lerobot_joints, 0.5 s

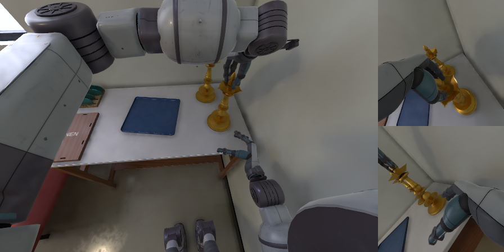R joints -22 8 8 140 4 -27 88, 438 -247 88, 74 57 -35, 58 -81 -8, 119, tips 21 -14 152, 30 130 154, 6 130 155. L joints 114 3 -89 100 57 -97 99, 625 -260 305, -1 0 -100, -100 -6 1, 34, tips 22 -31 153, 33 -85 154, 9 -85 155. Torso joints 494. Camera 178 -9 649, 56 -8 -82, -13 -99 0
{"right_j1.pos": -22.1, "right_j2.pos": 8.2, "right_j3.pos": 8.0, "right_j4.pos": 140.5, "right_j5.pos": 4.4, "right_j6.pos": -27.1, "right_j7.pos": 88.4, "right_grip.pos": 100, "right_thumb_x.pos": 21.3, "right_thumb_y.pos": -13.6, "right_thumb_z.pos": 151.9, "right_index_x.pos": 29.9, "right_index_y.pos": 129.6, "right_index_z.pos": 153.6, "right_middle_x.pos": 5.8, "right_middle_y.pos": 130.3, "right_middle_z.pos": 154.5, "left_j1.pos": 113.6, "left_j2.pos": 2.6, "left_j3.pos": -89.2, "left_j4.pos": 100.2, "left_j5.pos": 56.9, "left_j6.pos": -96.6, "left_j7.pos": 98.6, "left_grip.pos": 28, "left_thumb_x.pos": 21.5, "left_thumb_y.pos": -31.0, "left_thumb_z.pos": 153.5, "left_index_x.pos": 33.4, "left_index_y.pos": -84.9, "left_index_z.pos": 154.4, "left_middle_x.pos": 9.3, "left_middle_y.pos": -85.1, "left_middle_z.pos": 154.7, "t1.pos": 493.9}

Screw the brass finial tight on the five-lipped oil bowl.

{"right_j1.pos": -22.0, "right_j2.pos": 8.2, "right_j3.pos": 8.0, "right_j4.pos": 140.5, "right_j5.pos": 4.4, "right_j6.pos": -27.2, "right_j7.pos": 88.4, "right_grip.pos": 100, "right_thumb_x.pos": 21.2, "right_thumb_y.pos": -13.5, "right_thumb_z.pos": 151.9, "right_index_x.pos": 30.0, "right_index_y.pos": 129.5, "right_index_z.pos": 153.6, "right_middle_x.pos": 5.7, "right_middle_y.pos": 130.2, "right_middle_z.pos": 154.5, "left_j1.pos": 118.9, "left_j2.pos": -9.6, "left_j3.pos": -94.7, "left_j4.pos": 82.1, "left_j5.pos": 76.2, "left_j6.pos": -115.5, "left_j7.pos": 141.0, "left_grip.pos": 28, "left_thumb_x.pos": 21.3, "left_thumb_y.pos": -31.1, "left_thumb_z.pos": 153.0, "left_index_x.pos": 33.5, "left_index_y.pos": -85.5, "left_index_z.pos": 154.4, "left_middle_x.pos": 9.3, "left_middle_y.pos": -85.4, "left_middle_z.pos": 154.8, "t1.pos": 493.9}
